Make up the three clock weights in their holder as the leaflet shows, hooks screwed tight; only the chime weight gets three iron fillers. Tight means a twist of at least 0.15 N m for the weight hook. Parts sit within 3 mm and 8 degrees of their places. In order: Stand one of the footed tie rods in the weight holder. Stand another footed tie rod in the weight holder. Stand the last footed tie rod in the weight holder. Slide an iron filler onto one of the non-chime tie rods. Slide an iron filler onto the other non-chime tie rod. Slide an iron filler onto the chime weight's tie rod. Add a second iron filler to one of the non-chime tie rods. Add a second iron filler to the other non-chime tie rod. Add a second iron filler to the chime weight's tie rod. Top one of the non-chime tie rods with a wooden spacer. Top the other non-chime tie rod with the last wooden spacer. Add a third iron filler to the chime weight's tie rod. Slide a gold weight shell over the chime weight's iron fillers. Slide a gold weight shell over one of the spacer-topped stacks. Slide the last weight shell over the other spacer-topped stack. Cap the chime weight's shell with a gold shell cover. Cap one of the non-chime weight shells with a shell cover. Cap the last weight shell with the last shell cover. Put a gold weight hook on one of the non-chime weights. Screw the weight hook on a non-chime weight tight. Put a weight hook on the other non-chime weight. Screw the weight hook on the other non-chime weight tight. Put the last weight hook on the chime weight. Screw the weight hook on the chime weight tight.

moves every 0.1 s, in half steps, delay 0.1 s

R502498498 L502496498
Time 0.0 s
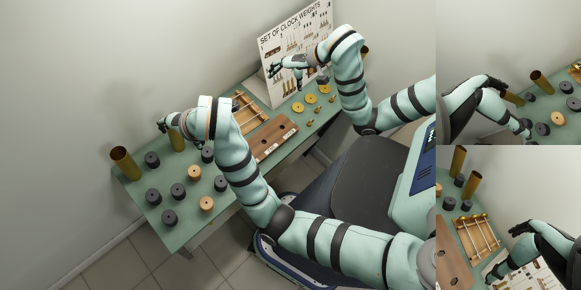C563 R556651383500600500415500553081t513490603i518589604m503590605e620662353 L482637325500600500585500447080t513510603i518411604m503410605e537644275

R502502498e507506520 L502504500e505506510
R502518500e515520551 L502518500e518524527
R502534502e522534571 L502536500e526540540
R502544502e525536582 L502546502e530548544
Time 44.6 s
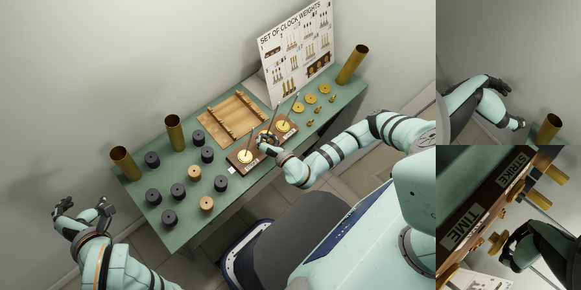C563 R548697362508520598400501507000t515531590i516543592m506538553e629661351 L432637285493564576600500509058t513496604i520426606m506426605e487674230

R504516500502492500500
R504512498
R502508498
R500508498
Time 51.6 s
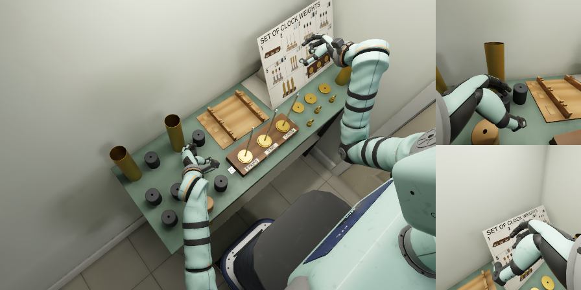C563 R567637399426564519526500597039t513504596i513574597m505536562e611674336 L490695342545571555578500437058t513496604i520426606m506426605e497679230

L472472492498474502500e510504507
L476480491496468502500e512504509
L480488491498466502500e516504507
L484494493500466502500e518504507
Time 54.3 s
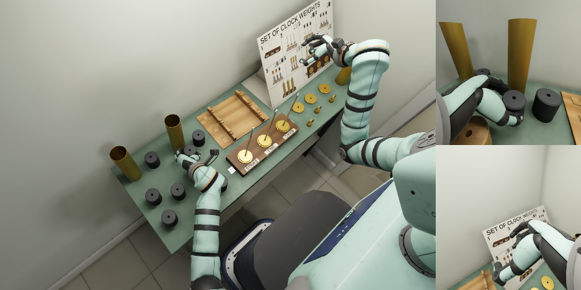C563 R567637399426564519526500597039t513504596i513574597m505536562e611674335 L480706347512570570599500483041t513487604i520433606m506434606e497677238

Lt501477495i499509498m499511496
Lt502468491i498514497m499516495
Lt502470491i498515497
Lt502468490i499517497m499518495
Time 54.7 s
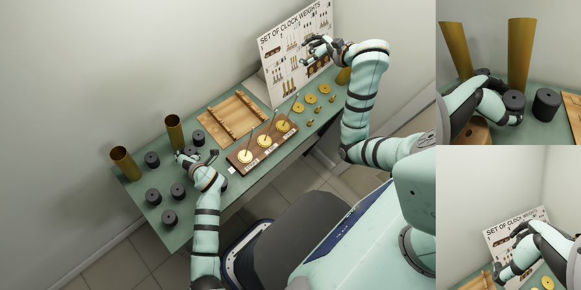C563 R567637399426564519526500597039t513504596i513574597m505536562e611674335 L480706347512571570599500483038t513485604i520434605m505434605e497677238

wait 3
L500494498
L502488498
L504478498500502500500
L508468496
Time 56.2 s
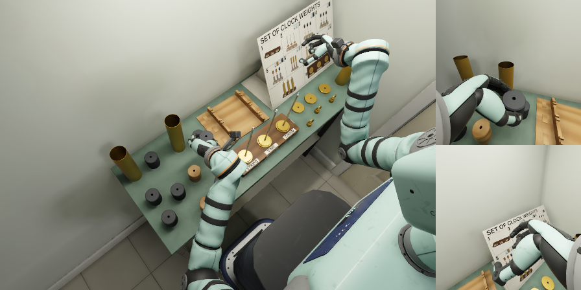C563 R567637399426564519526500597039t513504596i513574597m505536562e611674335 L497675345518573566597496478038t511485604i520435605m505434605e494674244

L561406491502516500500e501484544
L562408494504518502500t506468489i498517496e523488545
L564410496504516504500e537490550
L566414498506514504500e543486555
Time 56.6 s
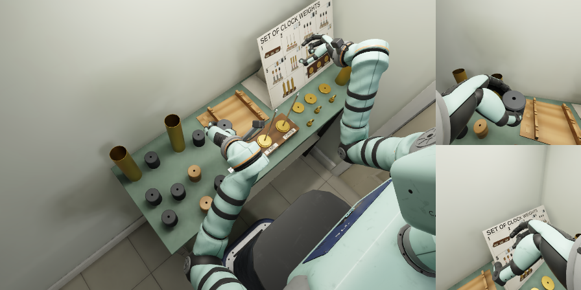C563 R567637399426564520526500597039t513504596i513574597m505536562e611674335 L512654344526572565594498465038t512485604i519435605m504435605e498671257

L562428502504512502500e535484552
L550444505502508502500e517478547
L528466502502504500500e502484528
Le498494508
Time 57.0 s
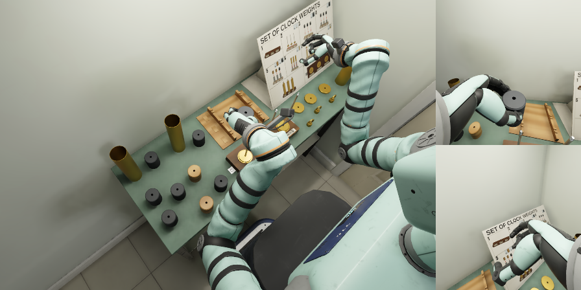C563 R567637399426564519526500597039t513504596i513574597m505536562e611674335 L523643345528571565592500460038t513486604i519435605m504435605e503668265

L500494496
hold
L504494494
L519496491e498498504
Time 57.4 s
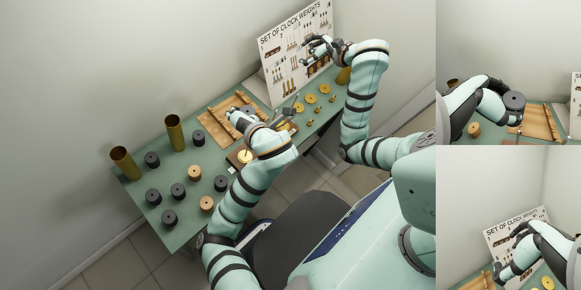C563 R567637399426564519526500597039t513504596i513574597m505536562e611674335 L523643345529571565591500460038t513486604i519435605m504435605e504667266

L531498490e496496506
L527502489e494496504
L519506491e490498499
L508512492
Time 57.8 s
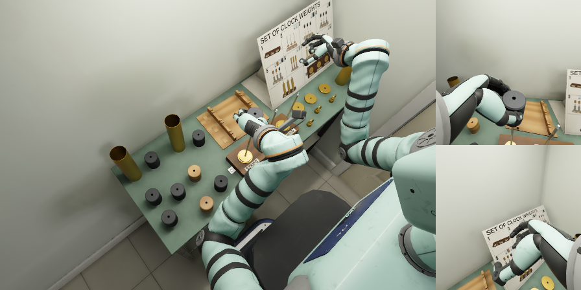C563 R567637399426564519526500597039t513504596i513574597m505536562e611674335 L529644344529571565591500460038t513486604i519435605m504435605e502666267

L502520494
L498532496
L500544496
L500560494e462504472
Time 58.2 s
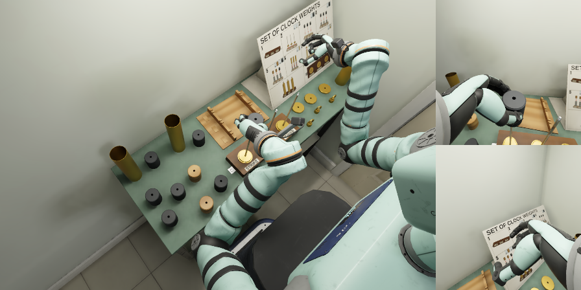C563 R567637399426564519526500597039t513504596i513574597m505536562e611674335 L529651344529571565592500460038t513486604i519435605m504435605e500667264

L498574494e456502467
L498582496e464502468
L500582496e472502472
L500582496e490512467
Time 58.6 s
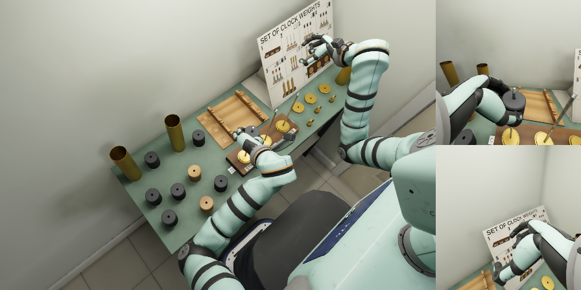C563 R567637399426564519526500597039t513504596i513574597m505536562e611674336 L529672344529571565591500460038t513486604i519435605m504435605e491668256

L498582496e506520464
L498582494e512520465
L500576494e520522467
L500552496e517516479
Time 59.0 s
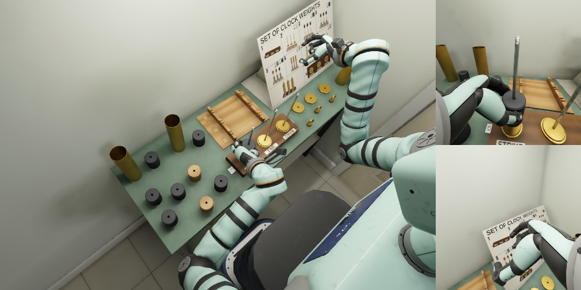C563 R567637399426564519526500597039t513504596i513574597m505536562e611674335 L529692344529571565591500460038t513486604i519435605m504435605e493673248

L500524496
L500506496
hold
hold
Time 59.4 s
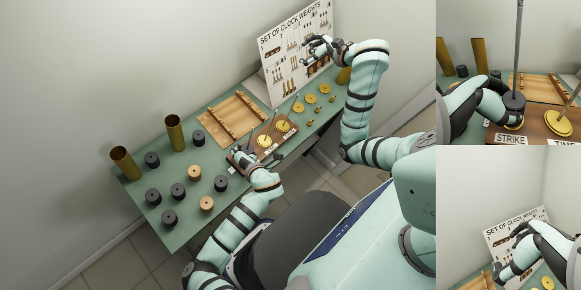C563 R567637399426564519526500597039t513504596i513574597m505536562e611674336 L529695344529571565591500459038t513486604i519435605m505435605e494674247

Ri500501501m500500501
Rt500497504i501505505m500501510
Rt501492507i504510507m499511528
Rt500488506i505510505m499537539
Rt502490503i505508502m501548531 Lt503467489m501517494
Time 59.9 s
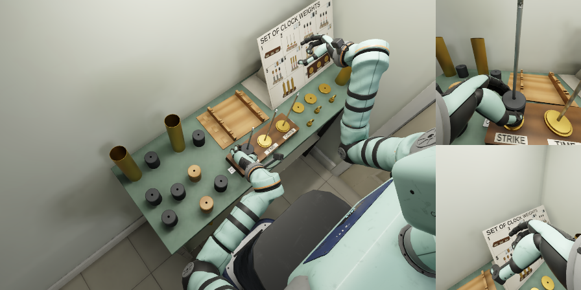C563 R567637399426564519526500597057t513496603i516585604m504547591e611674336 L529695344529571565591500459038t513486604i519435605m505435605e494674247

Rt500493501i504503501m501537514
Rt499497500i503502500m501520501
Rm501510500
hold
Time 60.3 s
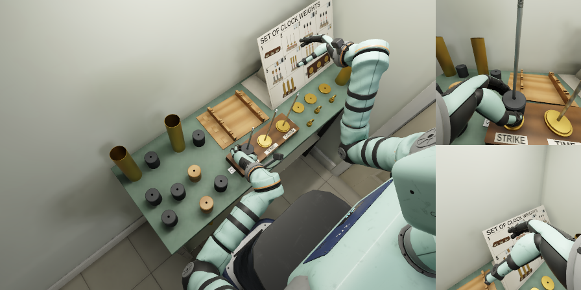C563 R567637399426564519526500597081t513490603i520589604m505586605e611674336 L529696344529571565591499460038t513486604i520435605m506435605e494674247

L500496498t501483497i499508499m499509498
Rm500501500 Lt501500500i499500500m500501500
Lt500501500i500499500m500499500
Lt500501500i500499500m501499500
Lt500501500i500498500m500498500
Lt500502500i500497500m500498500
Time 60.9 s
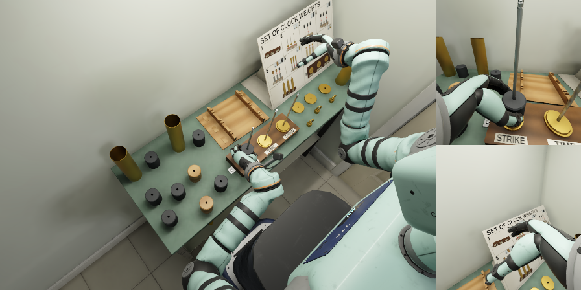C563 R567637399426564519526500597081t512490603i520589604m506590606e611674336 L529695344529571565591500459044t512489605i519432605m506432606e494674247

Lt501509500i500492500m500492500
Li501492500m500492500
L491492487500498500500t500506500i501496500m499495500e503506484
L472484468500494500500t500502500e506516458
L450476459496488498500
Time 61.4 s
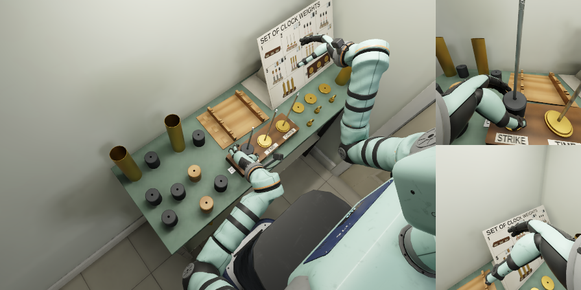C563 R567637399426564519526500597081t512490603i520589604m506590606e611674335 L529695343529571565592500460059t513496605i520425606m506425606e494674245

L428472468494480498500t500499500
L416474489494474498500e497500488
L413478511496470500500e501498514
L418484531498466502500e510496535
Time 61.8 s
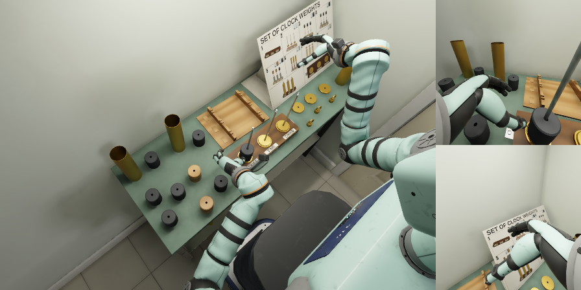C563 R567637398426564520526500597081t512490603i520589604m506590606e611674335 L514690337521572566596496473059t513496605i520425606m505425606e494676238

L427492546498464502500e515492551
L435500554502466504500e515486561
L441510559504466504500e514482563
L453520553506470504500e517480561
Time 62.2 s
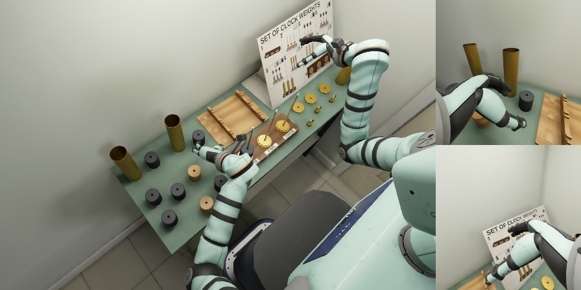C563 R567637399426564519526500597081t512490603i520589604m506590606e611674336 L495689349501573568600497501058t513496605i520425606m505425606e497673251

L469530544506476504500e519480551
L482526529504482504500e516486537
L493510510
hold
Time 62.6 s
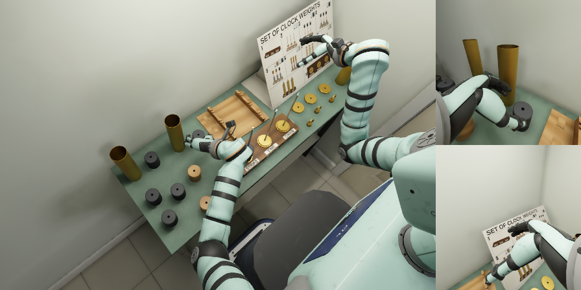C563 R567637399426564519526500597081t512490603i520589604m506590606e611674336 L488695358488571570598500517058t513496605i520425606m505425606e500671259

hold
L498514506
L497532514
L499536516
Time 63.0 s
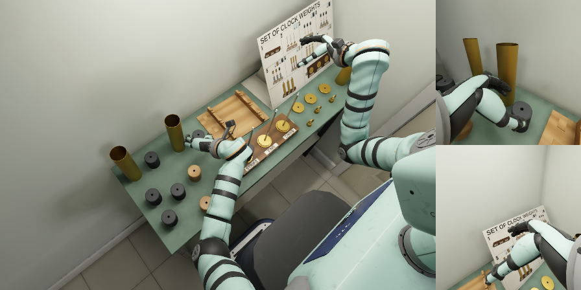C563 R567637398426564520526500597081t512490603i520589604m506590606e611674336 L488698359488571570598500518058t513496605i520425606m505425606e501670261

L499532516t500498500i500502500m500503500
L497526512t500493500i500507500m500508500
L498520508t500489500i500511500m500512500
L500510504t500489500i500511500m500512500
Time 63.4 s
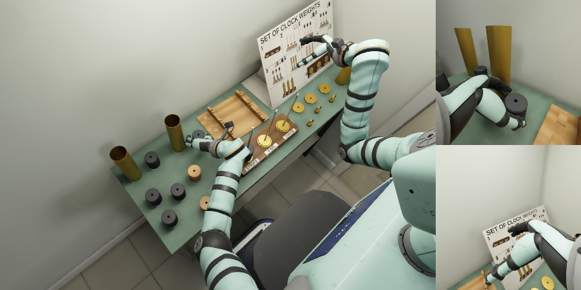C563 R567637399426564519526500597081t512490603i520589604m506590606e611674336 L487705363487571570598500518050t513492605i520429606m505430606e502668264

Lt500490500m500506500
Lt500497499i499503499m500504498
L500498498t501484497i499509498m500509496
Lt502472493i498514497m500515495
Lt503468491i498516497m500516495
Lt503467490i498518496m499518495
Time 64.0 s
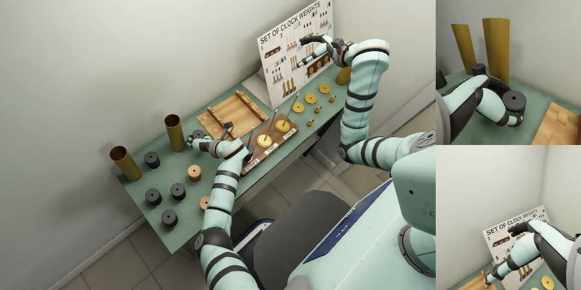C563 R567637399426564519526500597081t512490603i520589604m506590606e611674336 L487706363488571570598500517038t513487604i520436605m506436605e502668264

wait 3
L500492498
L500486498500502500500
L502476496500506500500e486496495
L504466494502508500500e482498493
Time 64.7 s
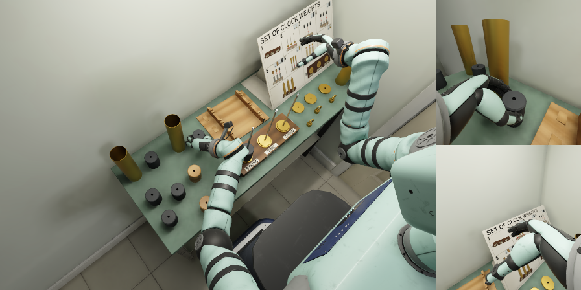C563 R567637399426564519526500597081t512490603i520589604m506590606e611674336 L487705363489571569599500516038t511487605i520436605m504437606e501668264

L508452494502512500500e481500489
L517436491500516498500e479502487
L527420489500524498500
L539410488498530500500
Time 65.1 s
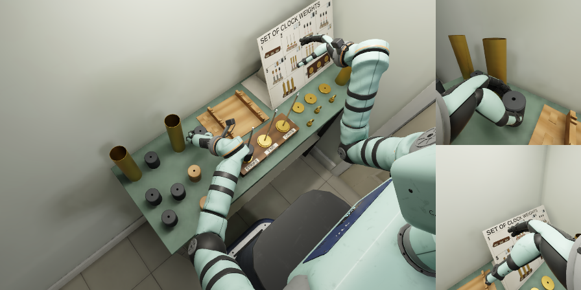C563 R567637399426564519526500597081t512490603i520589604m506590606e611674336 L491694362497571570600499505038t511487605i520436605m504436606e496668260

L549408489498532500500e482494495
L557410491500532498500e486490503
L560416493500530498500e495490512
L566420496500528498500e505492520
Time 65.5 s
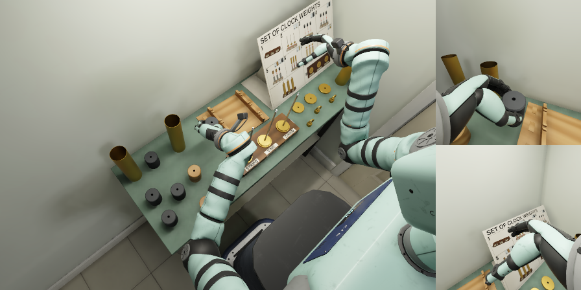C563 R567637399426564519526500597081t512490603i520589604m506590606e611674335 L503676360514572568598498481038t511487605i520437605m504437606e494667260

L570424498502524500500e514490527
L574426498502522500500t506467489e524488531
L578428500502520500500e530486536
L578430502504518500500e522478543
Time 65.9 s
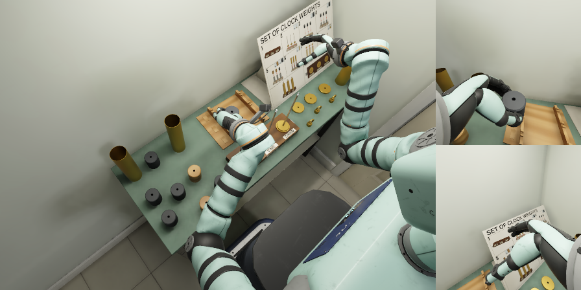C563 R567637399426564519526500597081t512490603i520589604m506590606e611674335 L517662360525572565594498465038t511487605i520437605m504437606e498666265

L578430502504516500500e501460552
L576434504502516500500e491444556
L566442504502514500500e489442551
L554452503502512500500e490446543
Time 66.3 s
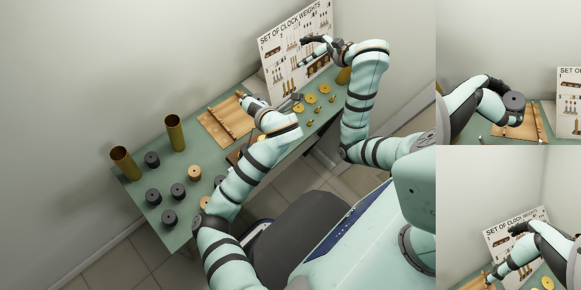C563 R567637399426564519526500597081t512490603i520589604m506590606e611674336 L534648362533571562589499454038t512487605i520436605m504437606e500657276

L530470500e493468526
L508486496500502500500
hold
hold
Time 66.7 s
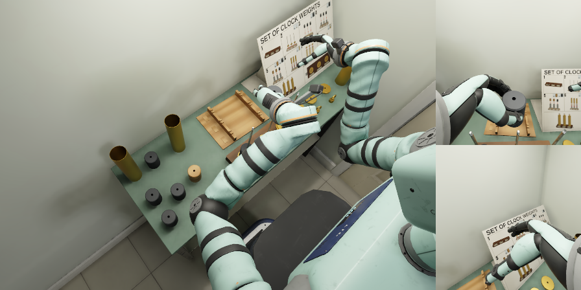C563 R567637399426564519526500597081t512490603i520589604m506590606e611674336 L542643363536571561586500449038t512487605i520436605m504437606e499650282

hold
hold
hold
hold
L515496487e498494504
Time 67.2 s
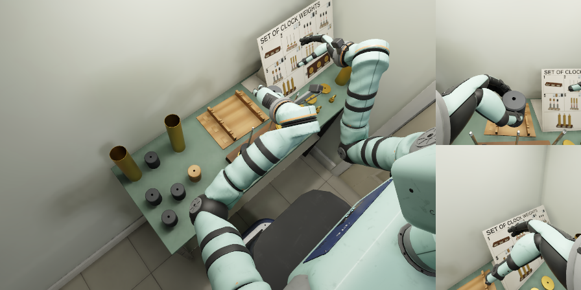C563 R567637399426564519526500597081t512490603i520589604m506590606e611674336 L542643363536571561586500449038t512487605i520436605m504437606e499650282

L527498480e498488508
L527502482e498490506
L519508487e496494504
L508514492e492498500
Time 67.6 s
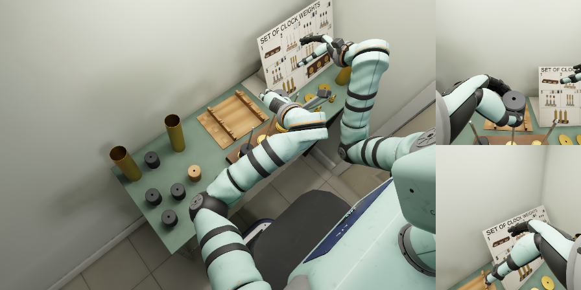C563 R567637399426564519526500597081t512490603i520589604m506590606e611674336 L548645360536571561586500449038t512487605i520436605m504437606e498649283

L500520494
L498530496
L498542496
L500560496e485510485
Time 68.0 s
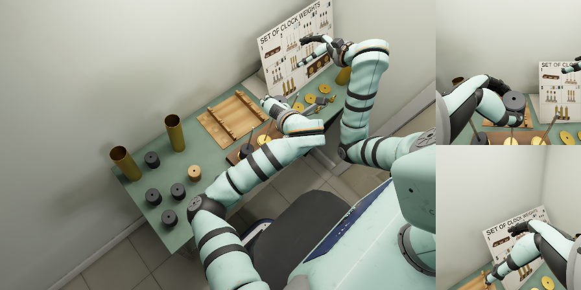C563 R567637399426564519526500597081t512490603i520589604m506590606e611674336 L548653360536571561586500449038t512487605i520436605m504437606e497651281

L502574496e485510483
L500580496e489514483
L498582496e499526476
L498584496e512538469
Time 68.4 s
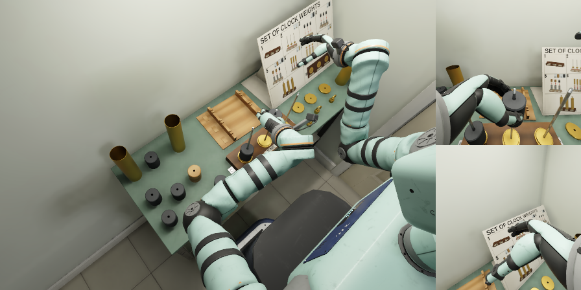C563 R567637399426564519526500597081t512490603i520589604m506590606e611674336 L548669360536571561586500449038t512487605i520436605m504437606e495653278

L500582496e516538469
L500582494e520540467
L500576494e518530473
L500550496e513516485
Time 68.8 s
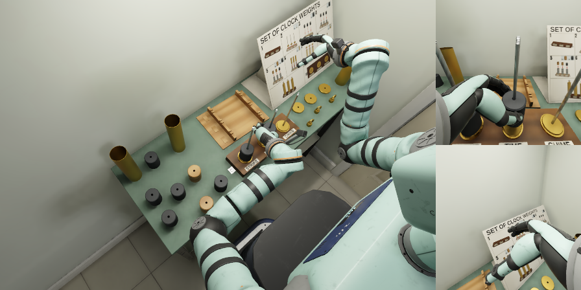C563 R567637399426564519526500597081t512490603i520589604m506590606e611674336 L548692360536571561586500449038t512487605i520436605m504437606e499663270

L498524496e509512490
Le504508494
L500496496
hold
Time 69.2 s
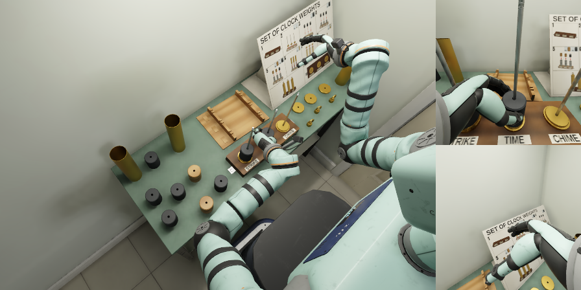C563 R567637399426564519526500597081t512490603i520589604m506590606e611674336 L548696360536571561586500449038t513487605i520436605m504437606e501665268

hold
L500496498t502475494i499513497m501513496
Lt501491499i500504499m500504499
Lt500501500i500499500m500499500
Lt500501500i500499500m499499500
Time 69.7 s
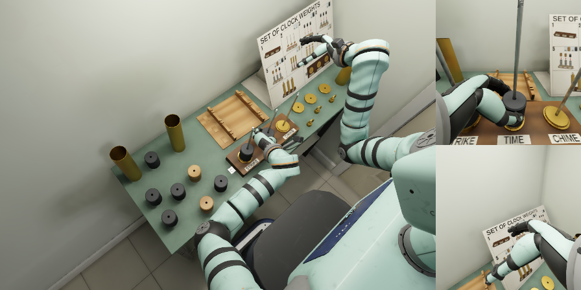C563 R567637399426564519526500597081t512490603i520589604m506590606e611674336 L548696360536571561586500449039t513488605i520436605m505436606e501665268

Lt500501500i500498500m500498500
Lt500502500i500498500m500498500
Lt500505500i500495500m500495500
Lt501509500i500490500m500490500
Lt500506500i500493500m501492500
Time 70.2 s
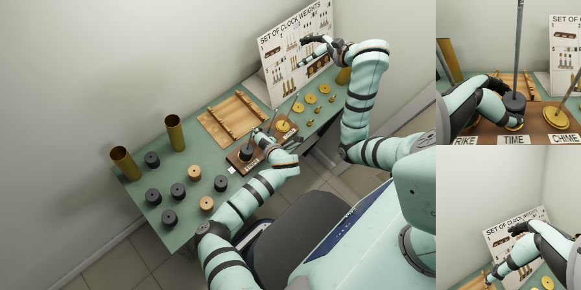C563 R567637399426564519526500597081t512490603i520589604m506590606e611674336 L548695360536571561586500449046t512491605i520432605m504433606e501665268

Lt500503500
Lt500499500
Lt500499500
hold
Le517518483
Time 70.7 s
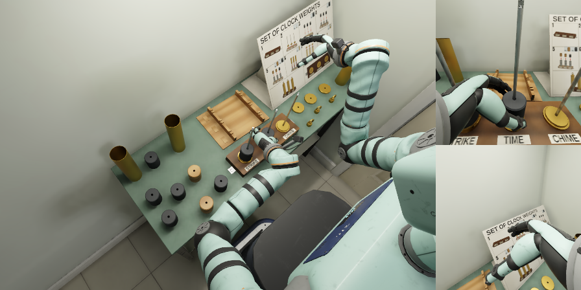C563 R567637399426564519526500597081t512490603i520589604m506590606e611674336 L548695360536571561586500449058t513496605i520425605m505425606e501665268

Le538536464
Le548538461
Le554534461
Le544524470
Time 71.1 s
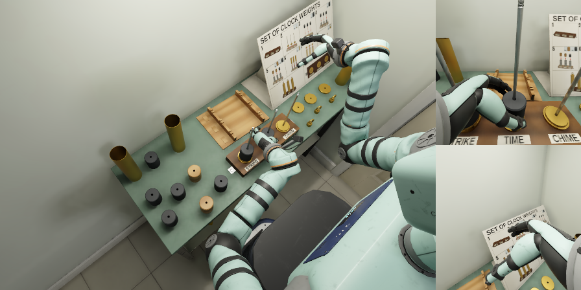C563 R567637399426564519526500597081t512490603i520589604m506590606e611674336 L548695360536571560586500449058t513496605i520425605m505425606e508671262

hold
hold
hold
L500464492500498504500e495494510
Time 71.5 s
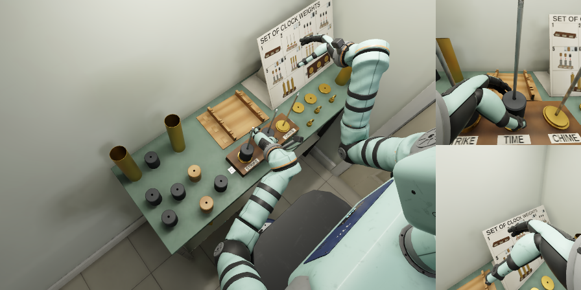C563 R567637399426564519526500597081t512490603i520589604m506590606e611674336 L548695360536571561586500449058t513496605i520425605m505425606e513674258

L503428486499494510500e489486523
L501408488501494518500e484474539
L496398494499496524500e479464551
L488394493499498524500e475456557
